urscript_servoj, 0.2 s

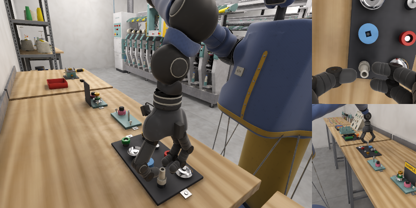R joints 115 -13 -109 85 -68 27 -14, 654 334 55, 0 -1 -100, -92 -39 0, 23, tips 0 -23 159, 15 22 160, -15 22 160. Torso joints 569. Camera 770 657 365, -25 -90 -36, -97 25 5
servoj([2.0130, -0.2234, -1.8990, 1.4808, -1.1837, 0.4662, -0.2457])
rq_move(217)
set_thumb([0.000, -0.023, 0.159])
set_index([0.015, 0.022, 0.160])
set_middle([-0.015, 0.022, 0.160])
set_torso([0.569])

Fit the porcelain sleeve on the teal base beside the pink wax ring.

servoj([1.9914, -0.2254, -1.9094, 1.4851, -1.1735, 0.4431, -0.2398])
